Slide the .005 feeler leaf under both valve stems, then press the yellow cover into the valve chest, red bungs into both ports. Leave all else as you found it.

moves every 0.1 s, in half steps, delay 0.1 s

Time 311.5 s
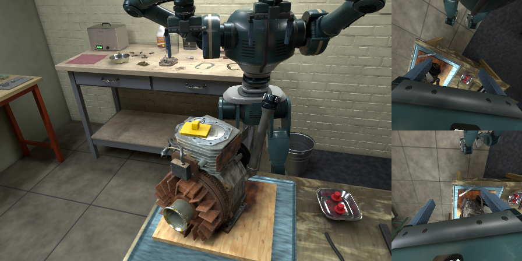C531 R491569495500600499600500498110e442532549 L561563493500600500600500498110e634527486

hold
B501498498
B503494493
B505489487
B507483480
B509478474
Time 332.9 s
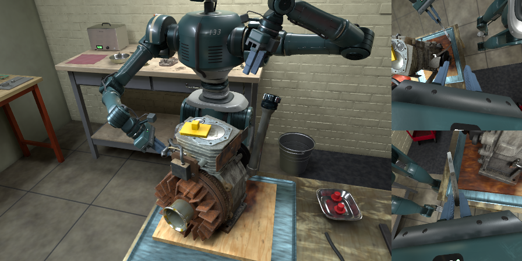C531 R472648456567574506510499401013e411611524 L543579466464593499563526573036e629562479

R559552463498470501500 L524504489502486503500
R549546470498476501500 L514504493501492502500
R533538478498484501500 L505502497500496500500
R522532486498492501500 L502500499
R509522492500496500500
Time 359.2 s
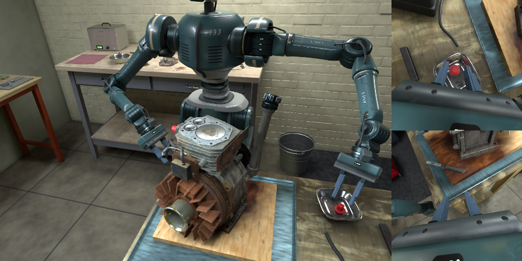C531 R471658464559569458442500418038e403620554 L604656402459582460430500571036e634571487

L500504500
L500508500
L500516500
L499522498
L497526499
L500524500
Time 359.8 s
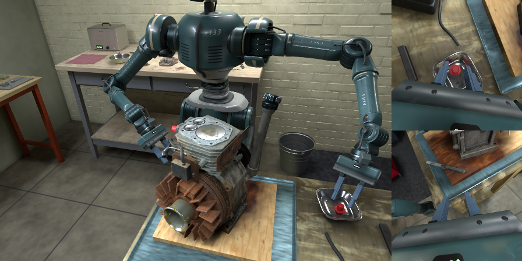C531 R471658464559569458442500418038e403620554 L604659402459582460430500571036e633571485

L500516500
L500510500
L500506500
hold
hold
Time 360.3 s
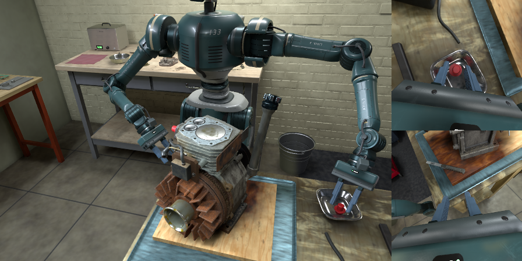C531 R471658464559569458442500418038e403620554 L604663402459582459430500571036e631571482

L500498500500500500464
hold
hold
hold
hold
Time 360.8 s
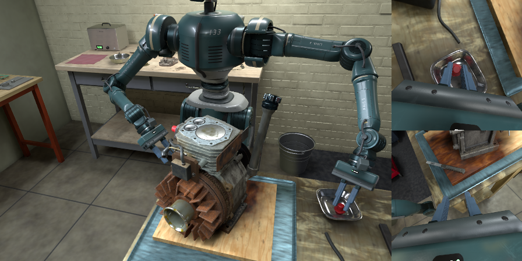C531 R471658464559569458442500418038e403620554 L604663402459582459430500571017e631571482

hold
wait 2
L500494500
L498488501
L496474501
L493462497
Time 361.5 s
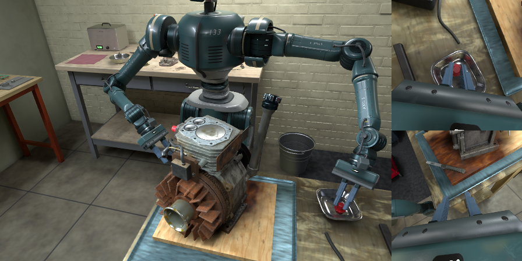C531 R471658464559569458442500418038e403620554 L604662402459582460430501571016e632571483

L482448491501500497500
L470438484500502493500
L456432477499504491500
L445430472498504489500
L435428466498504489500
